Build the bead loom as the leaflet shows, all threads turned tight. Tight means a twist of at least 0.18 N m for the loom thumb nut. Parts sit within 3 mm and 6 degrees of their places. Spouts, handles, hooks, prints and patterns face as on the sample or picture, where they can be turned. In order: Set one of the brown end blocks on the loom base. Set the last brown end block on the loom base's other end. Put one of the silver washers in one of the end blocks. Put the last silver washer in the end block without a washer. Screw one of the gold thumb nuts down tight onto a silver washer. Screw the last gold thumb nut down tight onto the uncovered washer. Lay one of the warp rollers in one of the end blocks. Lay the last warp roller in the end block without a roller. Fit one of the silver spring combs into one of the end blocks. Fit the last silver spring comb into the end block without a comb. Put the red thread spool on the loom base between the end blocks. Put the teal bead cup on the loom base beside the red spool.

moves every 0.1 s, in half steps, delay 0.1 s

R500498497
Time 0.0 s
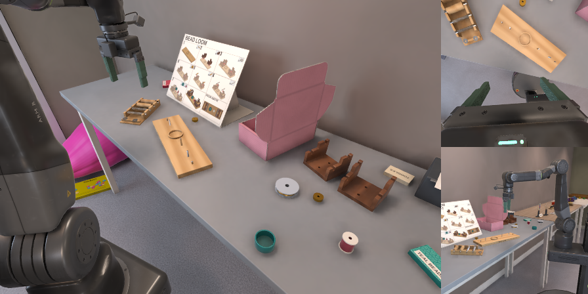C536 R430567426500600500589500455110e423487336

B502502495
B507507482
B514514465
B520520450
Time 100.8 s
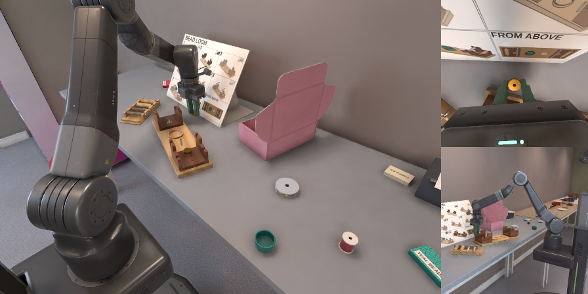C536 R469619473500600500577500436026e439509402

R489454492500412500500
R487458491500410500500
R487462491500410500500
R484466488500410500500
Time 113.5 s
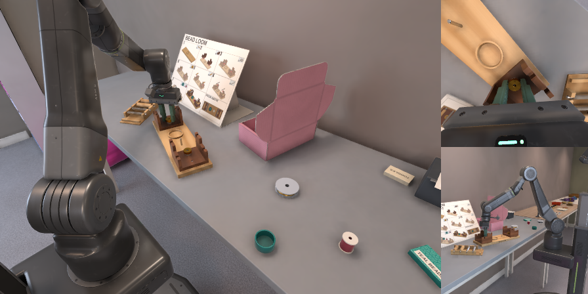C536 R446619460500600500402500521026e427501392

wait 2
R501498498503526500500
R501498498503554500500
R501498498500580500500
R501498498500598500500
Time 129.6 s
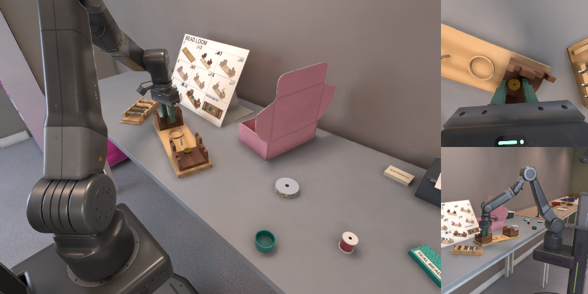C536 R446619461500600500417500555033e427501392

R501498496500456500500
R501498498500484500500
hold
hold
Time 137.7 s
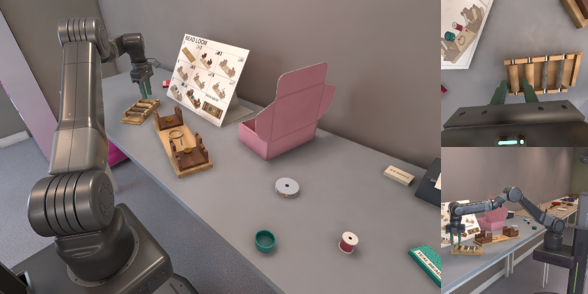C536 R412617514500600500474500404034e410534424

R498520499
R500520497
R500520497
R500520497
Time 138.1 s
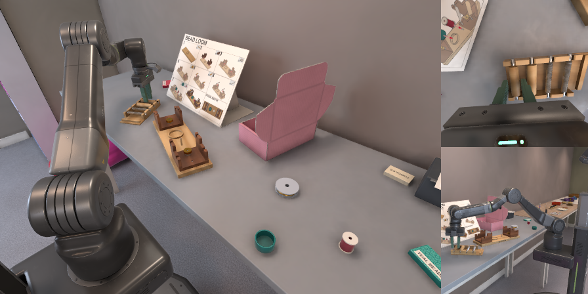C536 R411623514500600500474500404028e410537425

R500518497
R500508497
R501500498
hold
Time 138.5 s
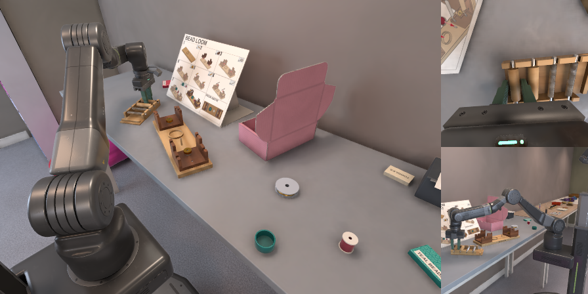C536 R412625514500600500474500404028e410538426

hold
R500498497500500500488
hold
hold
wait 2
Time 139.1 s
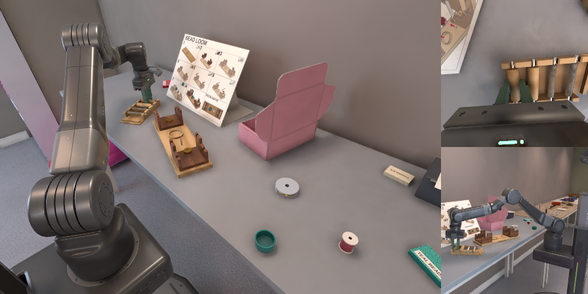C536 R411625514500600500474500404020e410538426

hold
R500498497502500501494
hold
R500498497500500500500
hold
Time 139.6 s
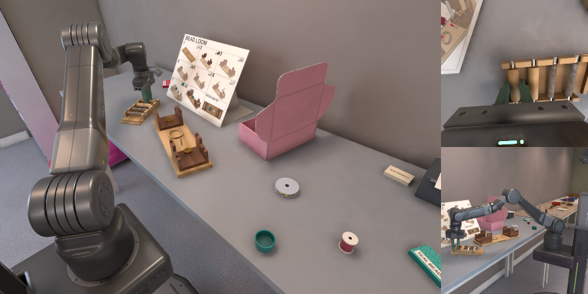C536 R411625514500600500474500404020e410537426

hold
R500480497
R501462496
R506446487500494500500
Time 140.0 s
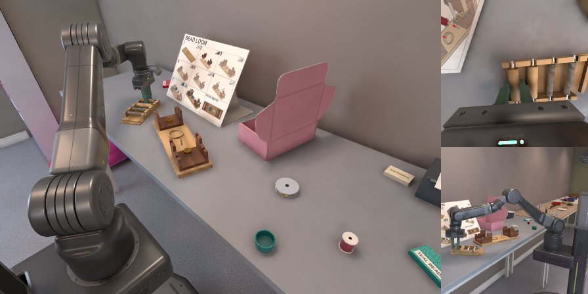C536 R411623514500600500474500404020e410537425

R517440473500486500500
R534438448500474500500
R552444424500466500500
R561452411500460500500
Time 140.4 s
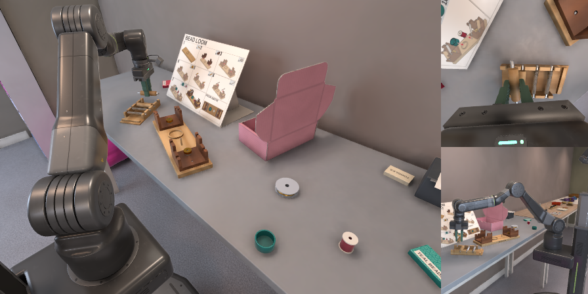C536 R417611506500600500488500401020e412527419

R563462405500456500500
R566470404498456499500
R566474404498456499500
R559484410498462499500
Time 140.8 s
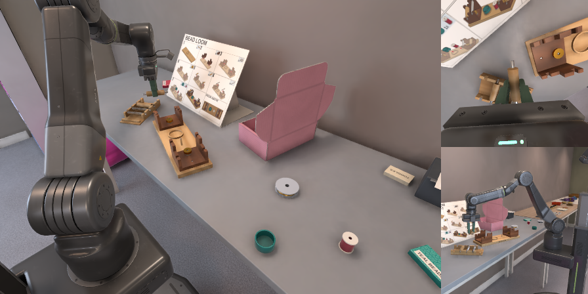C536 R433603483500600500525500403020e421506399

R552498419500472500500
R538518443500482500500
R523534465498488499500
R509538484
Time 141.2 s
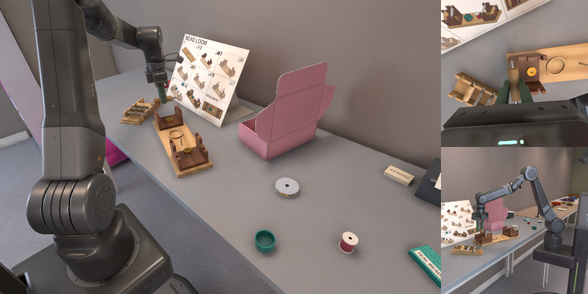C536 R441606470500600500540500409020e425501392

R503534495
R501518498
R501504498
hold
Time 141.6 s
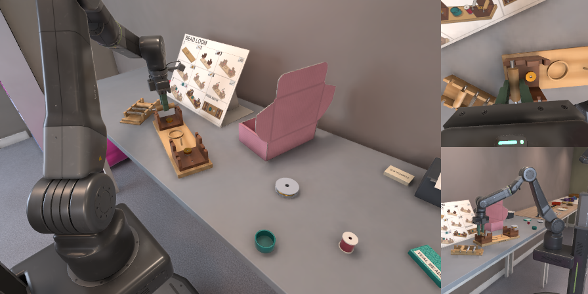C536 R442611470500600500541500409020e425502394

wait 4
R500500497
R500504497
R498508499
R498510499
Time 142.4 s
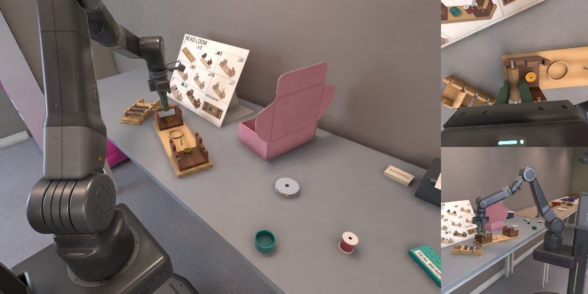C536 R442612470500600500541500409020e425502394

R500510497
R500508497
R500508497
R500508497
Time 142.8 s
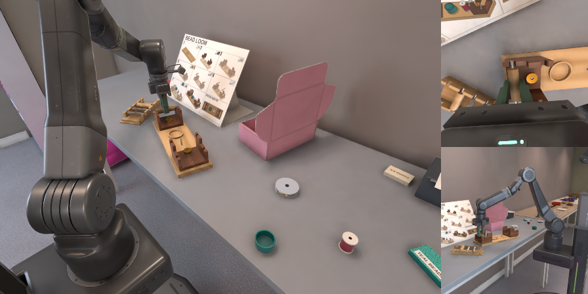C536 R442614470500600500541500409020e425503395

R500508497
R500508497
R500506497
hold
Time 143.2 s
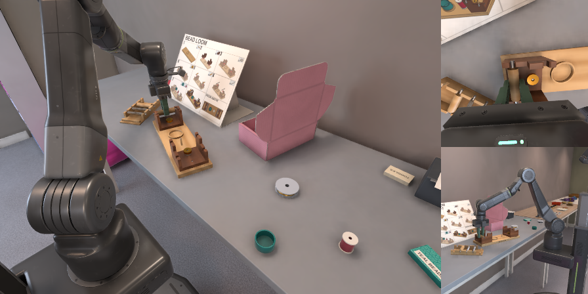C536 R441617470500600500541500409020e425504396

hold
hold
R501498498502500501510
R501498498502500501508
R500500497500500500500
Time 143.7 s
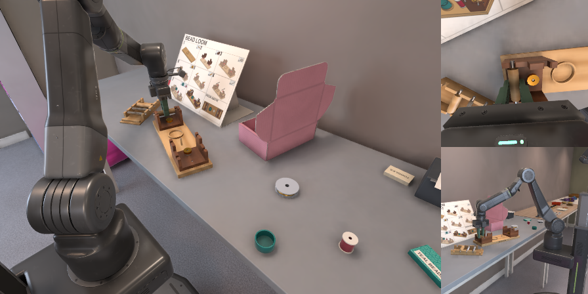C536 R441617470500600500541500409020e425504396

R500500497
hold
hold
hold
hold
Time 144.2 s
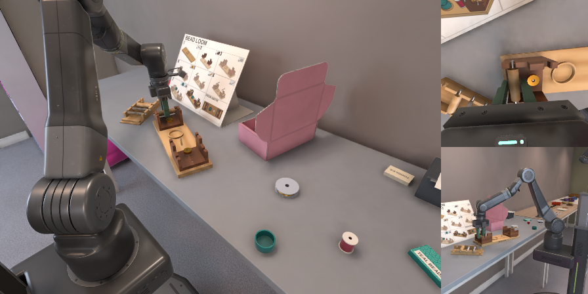C536 R442617470500600500541500409028e425504396

R500478497
R500456497
R498440499500504500500
R493438507500508500500
R473448527500518500500
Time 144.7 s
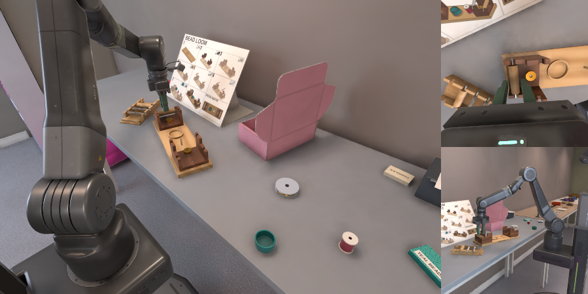C536 R441609470500600500540500408028e425501393

R451466548500530500500
R430490571500544500500
R420508585500556500500
R413520591502560501500
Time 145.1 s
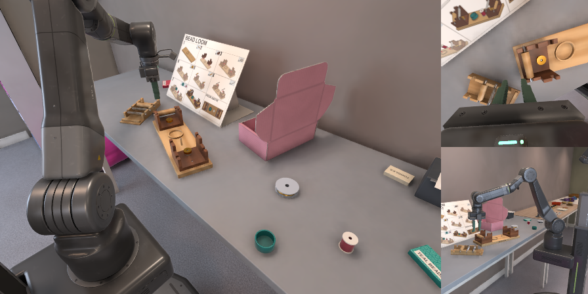C536 R431602480500600500518500402028e421504397

R416528587503556500500
R429536572503542500500
R446542555502524501500
R470540532502512501500
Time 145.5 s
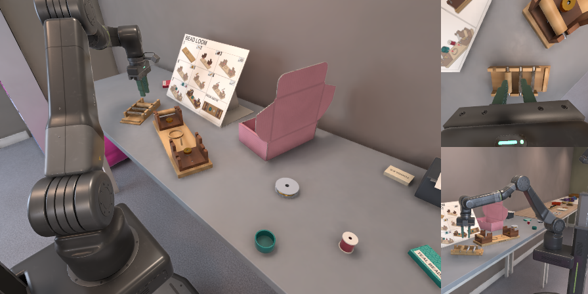C536 R414608499501600500478500402028e412518412

R484536516
R495520504
hold
hold
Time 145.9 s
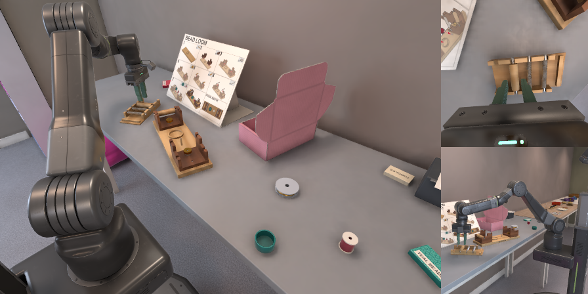C536 R409616505500600500473500404028e409525417

hold
hold
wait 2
R501516498
R501536498500498500500
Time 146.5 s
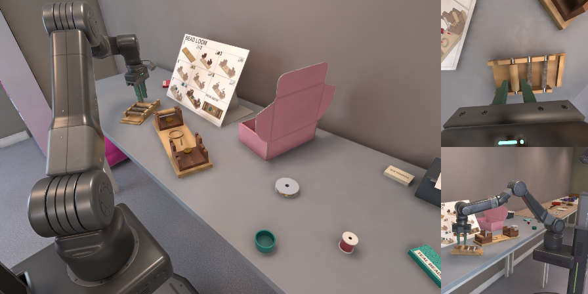C536 R409616504500600501473501404028e409525417

R501542498
R501534498
R500520497
R500506497
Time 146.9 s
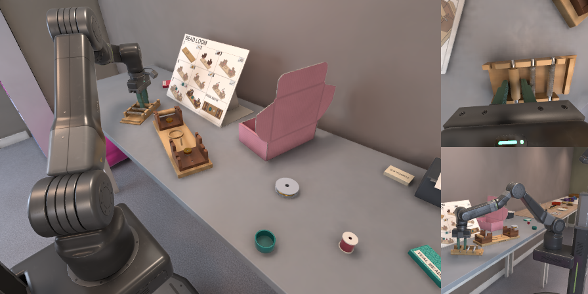C536 R409625505500600500474500403028e409528419

hold
hold
R500498497500500500488
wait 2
R501496498
hold
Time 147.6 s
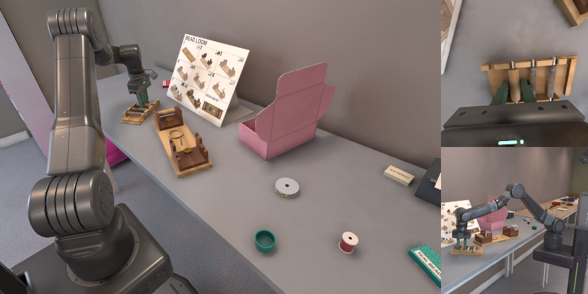C536 R409625505500600500474500403024e409528419

hold
R500498497
R500498497500500500494
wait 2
R500480497
R501458496
R505436489500498500500
